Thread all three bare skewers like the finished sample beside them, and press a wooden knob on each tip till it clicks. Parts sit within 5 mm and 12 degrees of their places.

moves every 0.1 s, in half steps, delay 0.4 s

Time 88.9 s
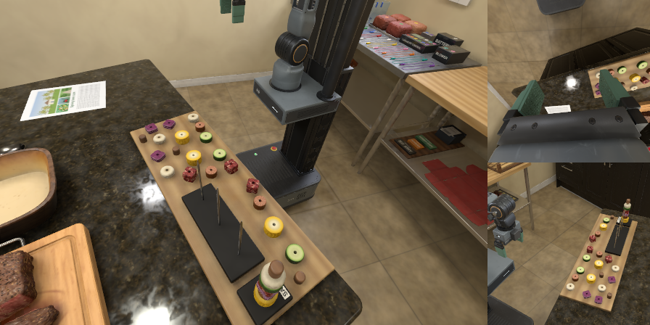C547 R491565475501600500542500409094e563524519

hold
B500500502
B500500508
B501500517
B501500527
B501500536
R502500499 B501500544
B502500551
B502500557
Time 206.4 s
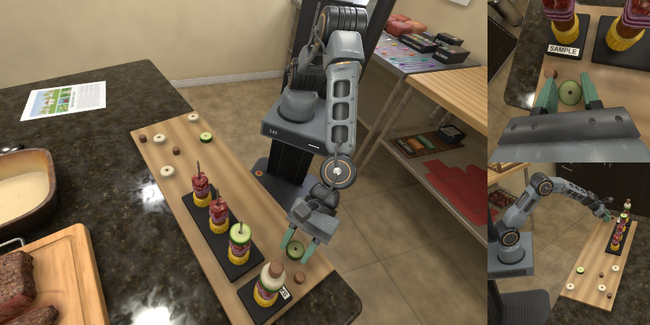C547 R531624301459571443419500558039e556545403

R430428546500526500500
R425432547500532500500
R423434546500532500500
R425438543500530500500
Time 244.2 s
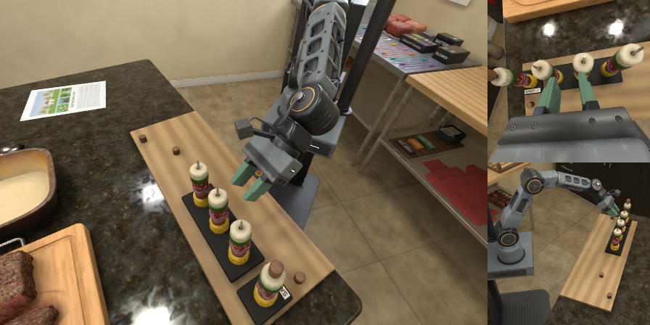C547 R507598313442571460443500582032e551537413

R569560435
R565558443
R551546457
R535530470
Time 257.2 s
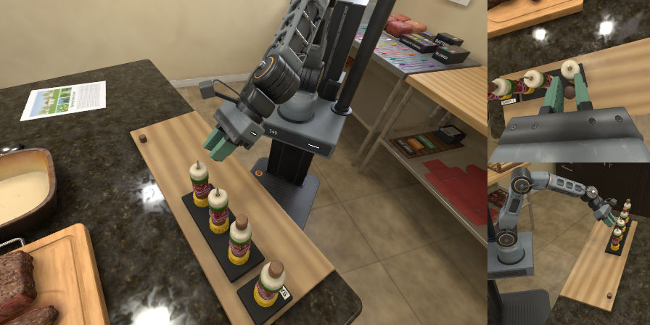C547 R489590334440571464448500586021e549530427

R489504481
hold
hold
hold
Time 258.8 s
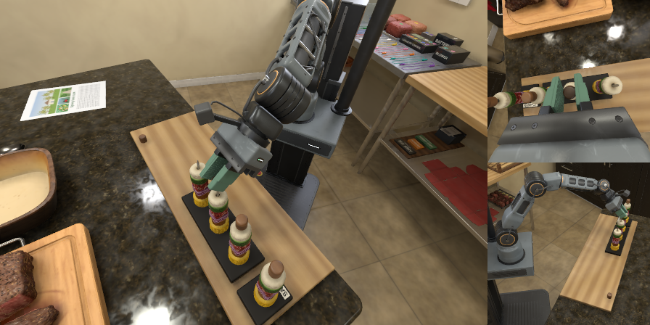C547 R488590316441570460443500583021e545537415

R500510500
R500516500
R499520498
R499524498
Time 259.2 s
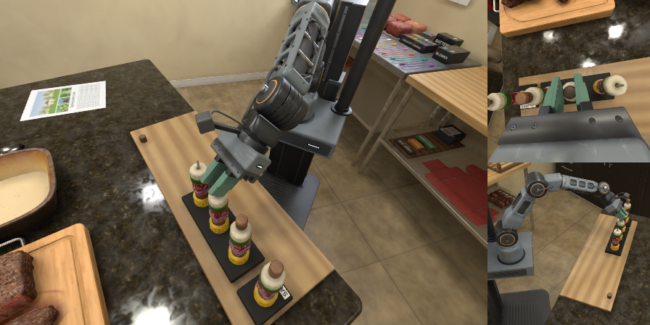C547 R488593316441570460443500582021e545537414

hold
hold
R500516500
R500508500
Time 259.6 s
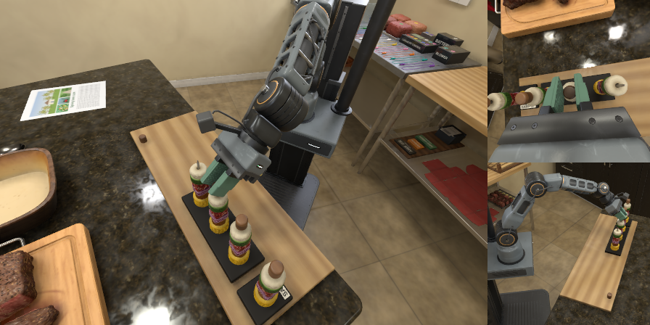C547 R488593316441569459443501582021e545537414

R500500500
R500496500
R500494500
hold
hold
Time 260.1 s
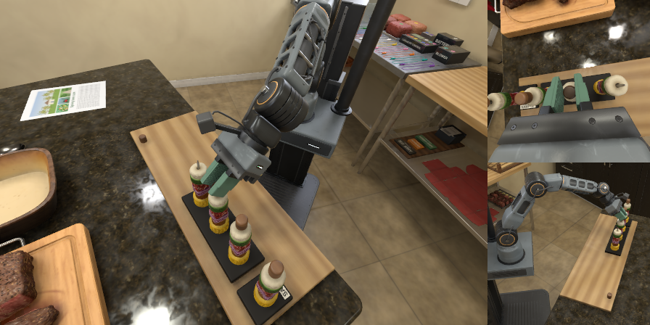C547 R488593316441570459443500582021e545537414

R500500500
hold
hold
hold
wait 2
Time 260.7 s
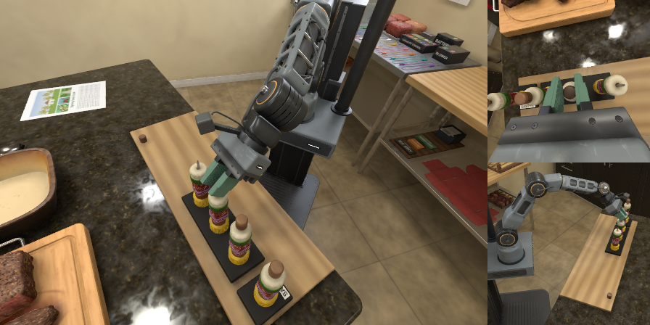C547 R488593316442570460443500582021e545537414

hold
hold
R500500500500500500511
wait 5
R502498503
R515486514500502500500
R528472529500504500500
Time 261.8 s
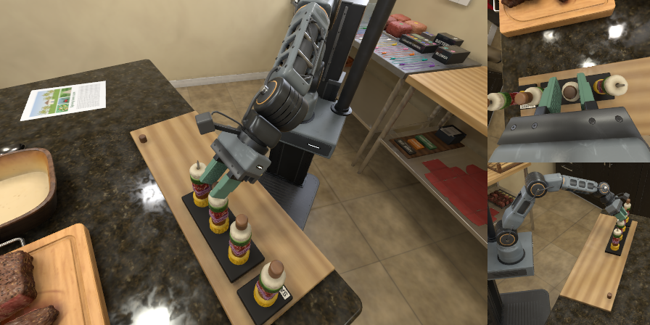C547 R488593316442570460443500582032e545537414

R532462553500506500500
R523464572500510500500
R499474586500514497500
R472486593502516499500
R443500593500518500500
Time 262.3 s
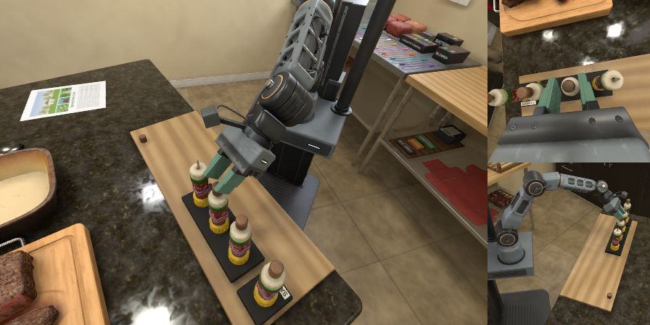C547 R491590319441570461445500583032e547535417

R429508591500518500500
R419516586502518499500
R412520581502518499500
R411524574500520500500
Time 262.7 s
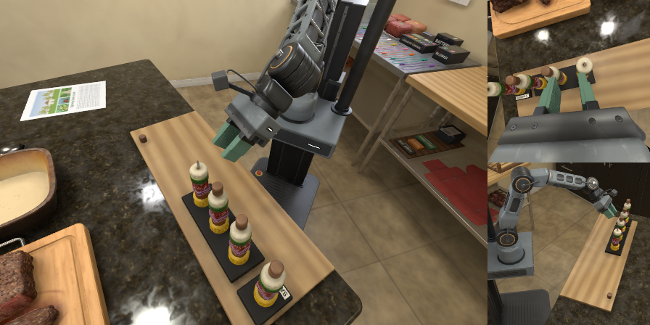C547 R490584338437571467453500588032e550528433

R410526570500520500500
R409528568501518502500
R406528568501518502500
R406532568500518500500
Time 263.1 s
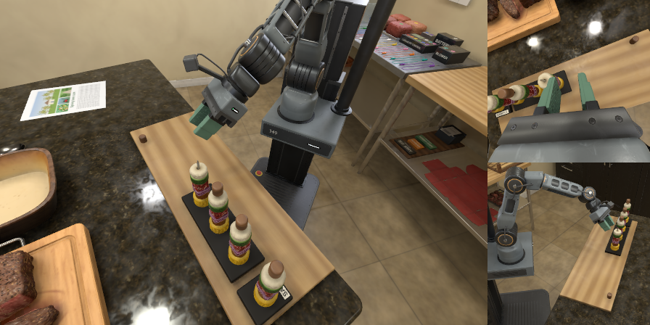C547 R475587354435571474463500593032e549527437

R406534565500518500500
R410538563501518502500
R413542563501516502500
R414550562500512500500
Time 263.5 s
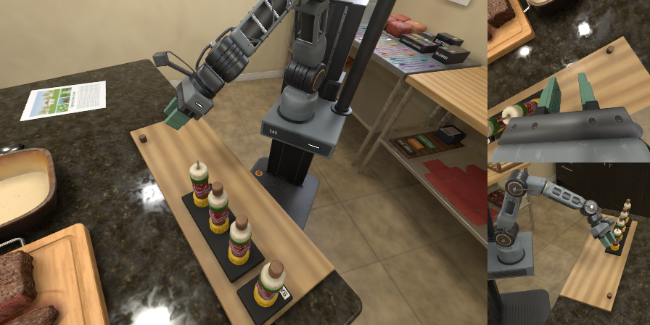C547 R453594370431571484478500598032e540529436

R416558558500508500500
R428568547
R443572537
R467562523
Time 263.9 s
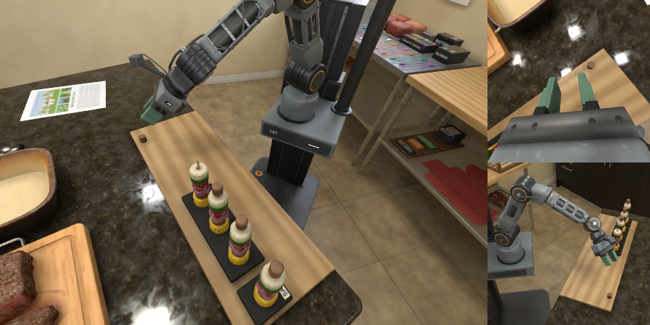C547 R435602383430571493490500599032e530533434

R485546510
R497522502
R500508500
hold
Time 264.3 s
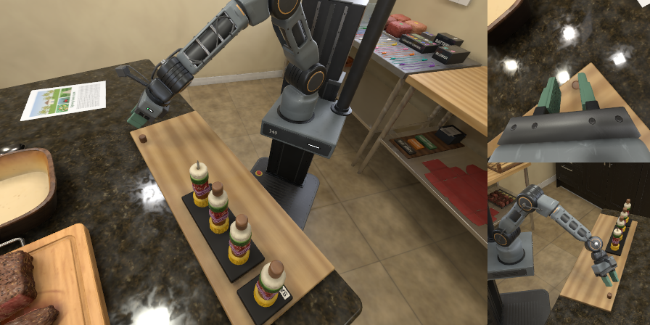C547 R421616393430571494492500600032e519539433

hold
hold
R500502500
R499522498
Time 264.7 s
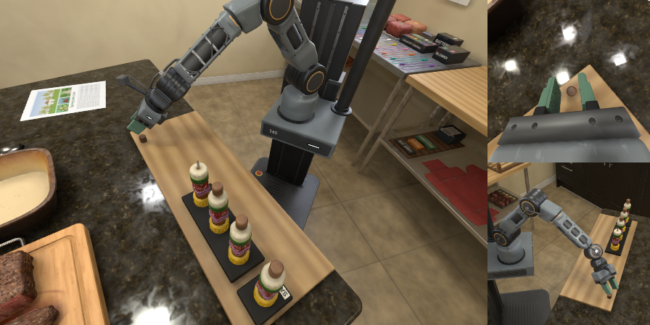C547 R420621393430571494492500600032e518540433

R498542497500500500491
R498552497
R500546500
R501526502
R500510500
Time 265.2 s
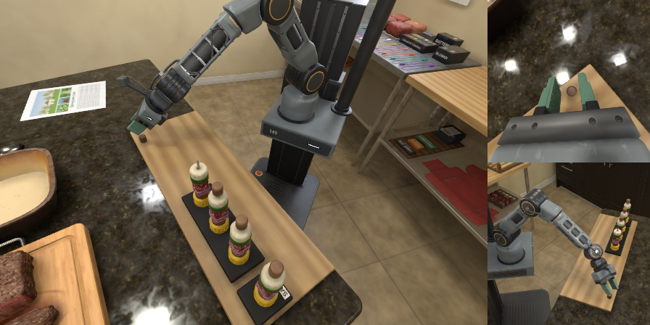C547 R420624393430571494492500600032e516542431

hold
R500500500500500500477
hold
hold
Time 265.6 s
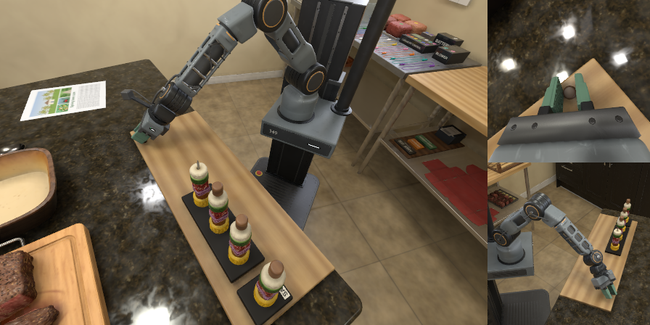C547 R420631393430571494492500600023e513544430

hold
R503484498
R510466493501500502500
R527446479
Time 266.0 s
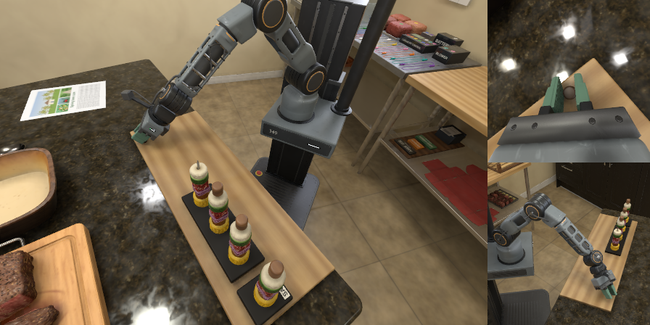C547 R420631393430571494492500600021e513544430

R543436463500496500500
R557434448500488500500
R565440443500482500500
R571448438500478500500
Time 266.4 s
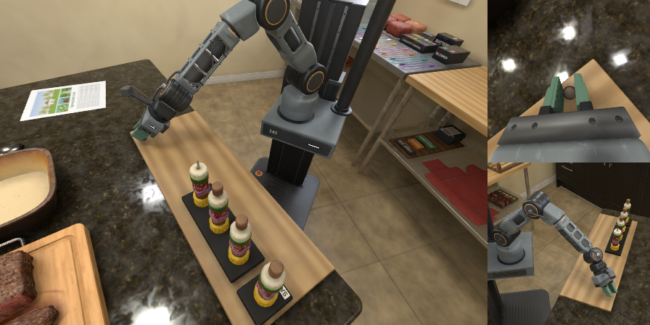C547 R421627392429571494492500600021e515543431

R574452434499476498500
R575456433499476498500
R575458433500476500500
R577460432502476499500
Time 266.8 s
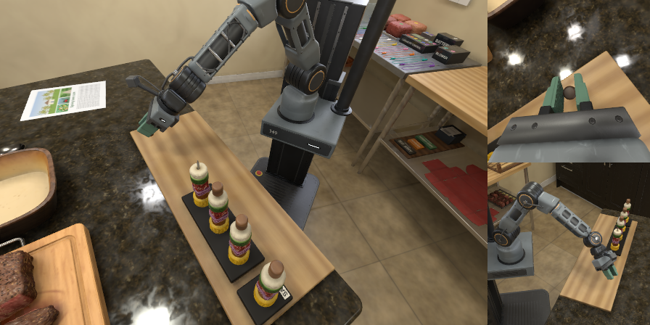C547 R435612380430570486481500598021e528534432

R577460432502476499500
R576462430500476500500
R576462430499476498500
R576462430499478498500
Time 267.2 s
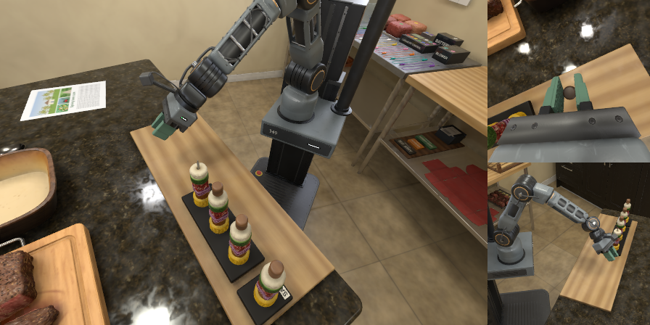C547 R451603366434570475464500593021e537530433

R572462433500480500500
R568464433500486500500
R558466436
R539476448
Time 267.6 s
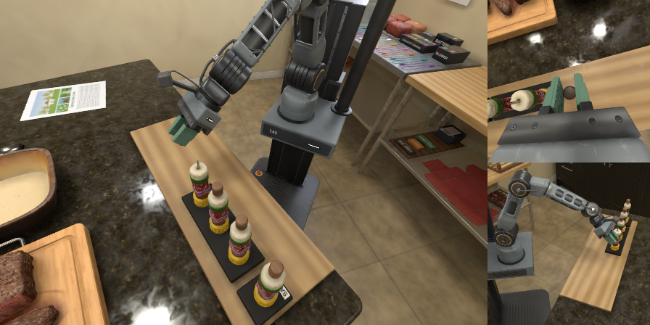C547 R465596353438571465451500587021e542529434

R520484462
R508492480
hold
hold
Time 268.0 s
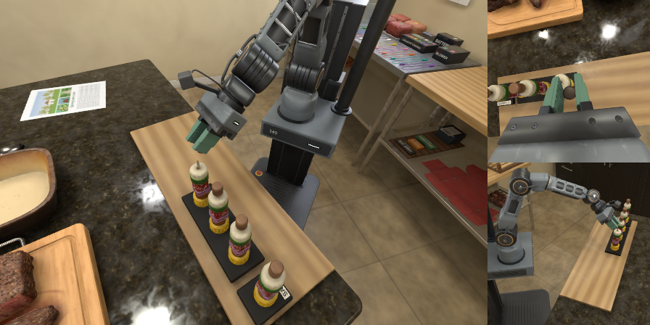C547 R479588339441571461444500583021e546529431

hold
R491500494
R483500490
R479504488500498500500
R483506490
